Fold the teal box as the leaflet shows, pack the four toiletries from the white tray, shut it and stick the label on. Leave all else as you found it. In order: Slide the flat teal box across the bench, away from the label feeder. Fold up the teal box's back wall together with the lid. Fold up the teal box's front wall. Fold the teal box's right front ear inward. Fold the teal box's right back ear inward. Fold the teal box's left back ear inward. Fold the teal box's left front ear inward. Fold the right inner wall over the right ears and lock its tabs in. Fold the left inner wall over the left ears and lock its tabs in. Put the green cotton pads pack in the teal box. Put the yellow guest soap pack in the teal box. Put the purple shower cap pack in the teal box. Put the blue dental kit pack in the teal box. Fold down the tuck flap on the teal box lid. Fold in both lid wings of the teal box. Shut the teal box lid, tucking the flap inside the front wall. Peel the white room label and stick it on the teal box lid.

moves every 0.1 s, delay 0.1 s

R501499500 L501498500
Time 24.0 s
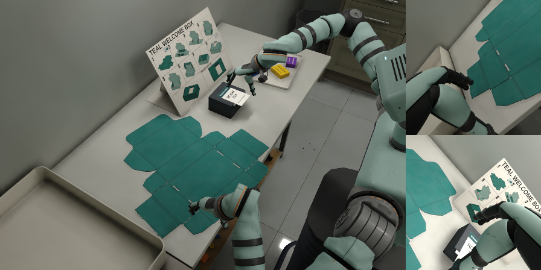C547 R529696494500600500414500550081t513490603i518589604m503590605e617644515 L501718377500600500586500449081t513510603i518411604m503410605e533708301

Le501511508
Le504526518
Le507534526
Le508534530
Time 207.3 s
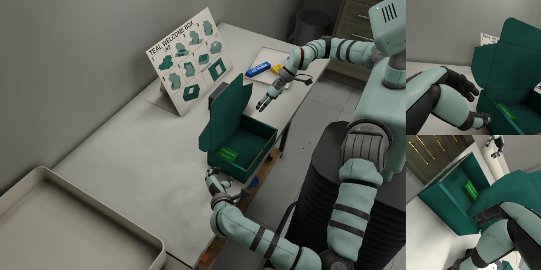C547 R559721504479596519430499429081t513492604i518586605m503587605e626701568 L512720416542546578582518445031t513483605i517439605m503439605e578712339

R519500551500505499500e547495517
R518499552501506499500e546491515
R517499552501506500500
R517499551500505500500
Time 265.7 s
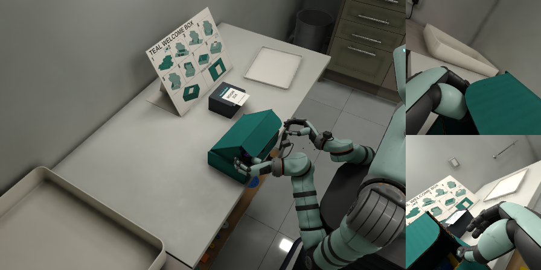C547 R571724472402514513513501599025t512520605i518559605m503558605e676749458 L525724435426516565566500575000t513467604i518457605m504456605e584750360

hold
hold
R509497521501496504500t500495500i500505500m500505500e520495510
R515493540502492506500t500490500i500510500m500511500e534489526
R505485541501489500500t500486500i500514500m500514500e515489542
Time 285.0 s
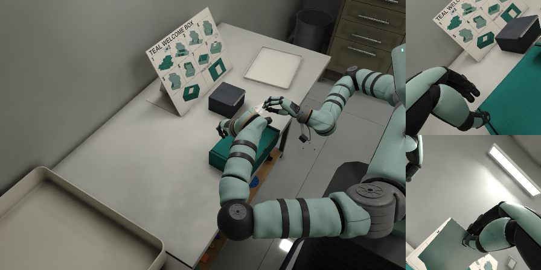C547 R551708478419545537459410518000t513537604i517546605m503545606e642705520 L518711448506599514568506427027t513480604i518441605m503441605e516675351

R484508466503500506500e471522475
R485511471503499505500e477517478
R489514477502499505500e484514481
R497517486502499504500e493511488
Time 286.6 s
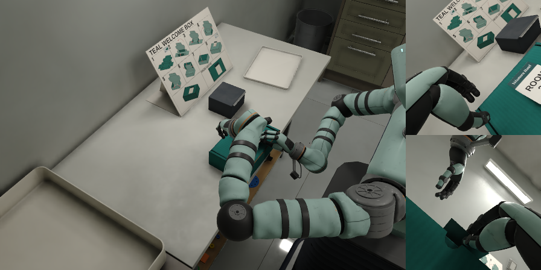C547 R547727460414533539470405514000t513537604i517546605m503545606e632725502 L517711447506599514568506427027t513480604i518441605m503441605e516675351

L511506516
L520512531
L524515538
L524516538
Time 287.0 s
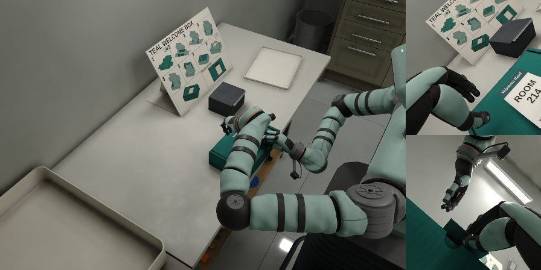C547 R547727460414533539470406514000t513536605i518545606m503544606e632725502 L523715457507599513568505427027t513480604i518441605m503441605e516677359

L522517534
L519518528
L512519516
L505520505
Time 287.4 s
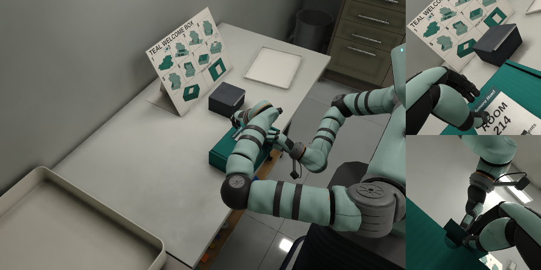C547 R547727460414533539470406514000t513536605i518545605m503544606e632725502 L531724471506599513568505427027t513480604i518441605m503441605e519683376

L501517500
L501512499
Rt501511496i499492496m500497498 L500510499
R501498499 L500510499t500492499i500504499m500503499
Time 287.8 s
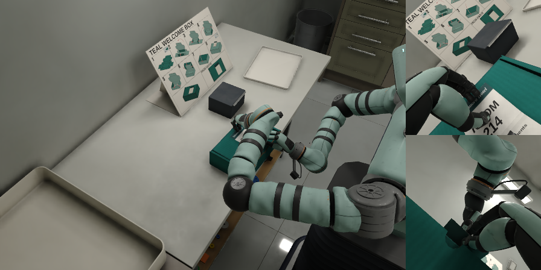C547 R547727460414533540470405514000t513535605i518545605m503543605e632725502 L532728471506599514568506427027t513480604i518441605m504441605e521687377

Lt501486497i500509498m500505499
Lt501482496i500510498m500506499
hold
L500507499t500493499
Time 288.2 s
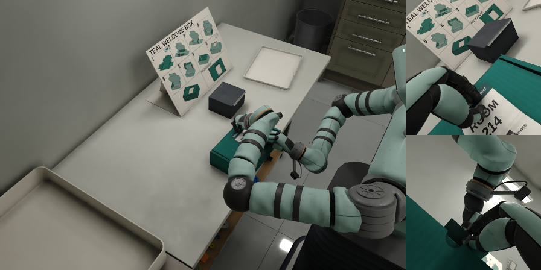C547 R547727460414533539470406514000t513536605i517545605m503544605e632725502 L532729472506599514568506427007t514467601i518450603m504446601e521688378

Lt499503502i500498501m500498503
Lt498517504i500488503m500495503
Lt498518504i500486503m500493504
Lt498520504i500485503m499492504
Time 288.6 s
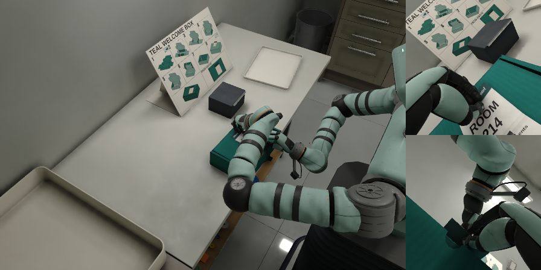C547 R547727460414533539470406514000t513536605i517545605m503544605e632725502 L532729472505599514568507427004t514465601i518450603m504447601e521688377

Rt501507497i500494497m500498499 Lt498520504i500488502m499491505
R501497499t500503499i500498499m500499500 Lt498521504i500490502m499490505
R501495499t500499500i500501500m500501500 Lt499521503m500489505
R500494500t500499500i500502500m500502500 Lt499522503i500502500m500488505
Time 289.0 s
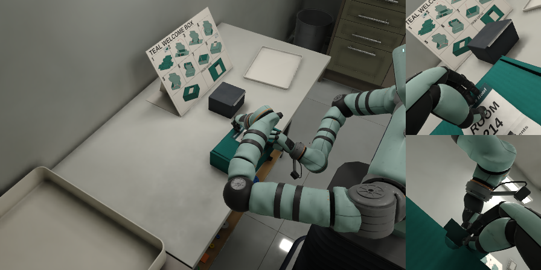C547 R547727460414533539470406514000t513535605i518546605m503544605e632725502 L532729472506599514568507427020t513473603i518434606m503445603e521688377

R500495500t500499500i500502500m500503500 Lt498523502i500507499m500487505
R501495499t500499499i500503500m500503500 Lt498524502
R502495499t500495499i500506500m500506500 Lt498523501i500504499m499487504
R505496498t500492498i500510500m500509500e499497502 Lt498522501m499486504
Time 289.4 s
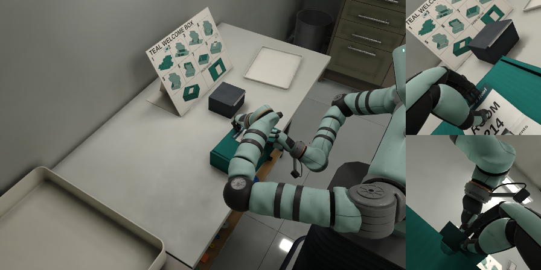C547 R547725460414533539470406514006t512529606i518548605m503547605e632725503 L532728472506599514568506427024t513478604i518440606m504443605e521687378

R508496496t500493498i500507501 Lt498521501
R510496494t499495498i500503501
R510496494 Lm500491503
R510496495t499502499i500499500 Lt496509500m500494501
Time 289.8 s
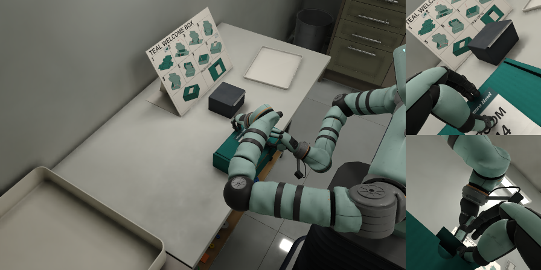C547 R550724458414533539470405514025t513518604i518556606m503555605e632724503 L532728472506599514568506427038t515490605i518441605m503438607e521687378

R511496495t499504499 Lt495505500
R507497496t500506499 Lt494498501m500493502
Rt499506499 Lt493492501m500497501
Rt499507499 Lt493486501m500506498
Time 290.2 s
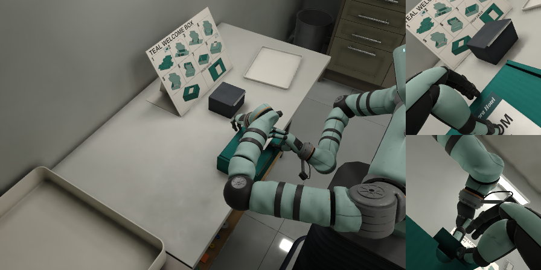C547 R553723457414532539471405514024t513519604i518555606m503555605e633726502 L532728472508599513569504427051t516500605i518441605m503433608e521687378

Lt492483500m500507498
Rt500506499 Lt492479499m500506498
Lt492476498m500503499
R501499500t500506500 Lt492474497
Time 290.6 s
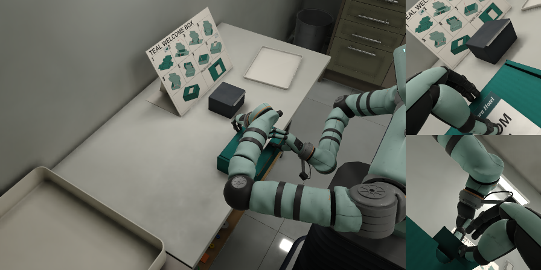C547 R553723457414532539471405514021t512522604i518555606m503555605e633726502 L533728471509599512569503427046t515498605i518441605m503439606e521687378

Rt500503500 Lt493470496
Rt500499501 Lt494470495m501504499
Rt500497501 Lt496473494m501505499
Lt497477494
